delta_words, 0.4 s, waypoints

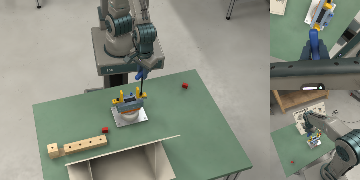R 60 1030 963, 0 100 1, -75 0 66, 17. Base. Camera 1292, 2 76 65, 100 -3 0

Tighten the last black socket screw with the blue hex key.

R down 5 ccw 18 close 17 B500500500
